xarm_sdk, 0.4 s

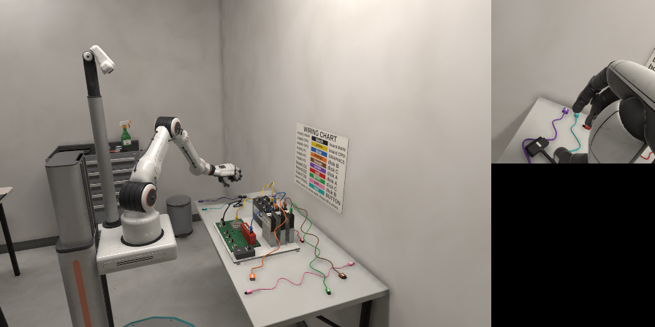R 632 543 136, 47 24 -85, 88 -9 47, 41, tips 22 23 171, 22 109 172, 9 62 105, -14 57 94, -30 56 85. Base. Camera 81 -1195 814, 33 90 -29, 94 -34 -1
arm.set_servo_cartesian([632.0, 543.4, 136.2, 151.2, -14.9, 91.9])
arm.set_gripper_position(255)
arm.move_thumb(21.8, 23.4, 170.9)
arm.move_index(21.6, 109.5, 171.9)
arm.move_middle(9.2, 61.7, 105.1)
arm.move_ring(-14.0, 56.9, 93.9)
arm.move_little(-30.2, 55.8, 84.5)
base.move(0.0, 0.0, 0.0)

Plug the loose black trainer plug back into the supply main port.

arm.set_servo_cartesian([657.3, 570.9, 78.7, 166.4, -23.8, 74.5])
arm.set_gripper_position(256)
arm.move_thumb(21.8, 23.5, 171.0)
arm.move_index(21.7, 109.6, 171.6)
arm.move_middle(9.2, 61.7, 105.0)
arm.move_ring(-14.0, 57.3, 93.5)
arm.move_little(-29.8, 55.8, 84.6)
base.move(0.0, -0.3, 0.0)
